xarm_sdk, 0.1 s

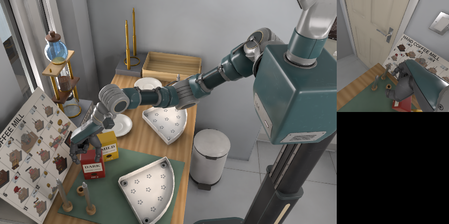R 620 -23 238, -3 29 -96, 100 6 -1, 27, tips 15 17 124, 15 76 125, 6 43 74, -10 40 66, -22 39 60. Base. Camera 463 564 993, -12 -72 -69, -99 11 5
arm.set_servo_cartesian([619.9, -22.6, 237.7, -179.3, -17.1, 93.5])
arm.set_gripper_position(241)
arm.move_thumb(14.7, 17.4, 124.5)
arm.move_index(15.0, 75.8, 125.4)
arm.move_middle(6.2, 43.5, 74.3)
arm.move_ring(-9.7, 39.9, 66.5)
arm.move_little(-21.7, 39.3, 60.0)
base.move(0.0, 0.0, 0.0)

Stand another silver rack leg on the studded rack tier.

arm.set_servo_cartesian([634.5, 12.6, 226.8, -179.8, -16.2, 104.6])
arm.set_gripper_position(240)
arm.move_thumb(14.6, 17.6, 124.5)
arm.move_index(14.8, 75.9, 125.5)
arm.move_middle(5.7, 43.5, 74.1)
arm.move_ring(-9.8, 39.8, 66.2)
arm.move_little(-20.9, 38.5, 59.5)
